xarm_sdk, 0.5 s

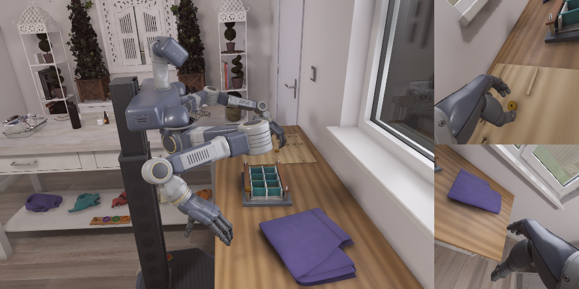R 140 -526 202, 0 0 -100, 96 -27 0, 96, tips 15 -12 123, 21 106 124, 4 106 125, -13 107 122, -28 104 102. L 614 334 57, 0 -1 -100, -70 72 -1, 40, tips 15 -19 125, 24 -75 125, 6 -75 126, -10 -40 66, -21 -40 59. Base. Camera 113 -1178 755, 10 91 -40, 99 -13 -5
right.set_servo_cartesian([139.9, -525.7, 202.2, 180.0, -0.1, 74.6])
right.set_gripper_position(850)
right.move_thumb(15.0, -12.1, 123.1)
right.move_index(21.1, 105.7, 124.2)
right.move_middle(4.0, 106.3, 125.3)
right.move_ring(-12.5, 106.7, 121.6)
right.move_little(-28.1, 104.4, 102.2)
left.set_servo_cartesian([614.0, 334.0, 57.2, -179.5, -0.6, -135.9])
left.set_gripper_position(357)
left.move_thumb(15.0, -19.3, 124.5)
left.move_index(23.6, -74.5, 125.4)
left.move_middle(6.2, -74.8, 125.5)
left.move_ring(-9.6, -39.9, 65.7)
left.move_little(-20.9, -39.6, 59.4)
base.move(0.0, 0.0, 0.0)

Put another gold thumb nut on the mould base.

right.set_servo_cartesian([139.8, -525.9, 202.1, 180.0, -0.1, 74.5])
left.set_servo_cartesian([619.0, 342.0, 50.3, -180.0, -0.1, -133.4])
left.set_gripper_position(356)
left.move_thumb(15.2, -19.5, 124.5)
left.move_index(23.9, -74.4, 125.8)
left.move_middle(6.1, -74.7, 125.6)
left.move_ring(-9.7, -40.0, 64.9)
left.move_little(-20.7, -39.6, 59.5)
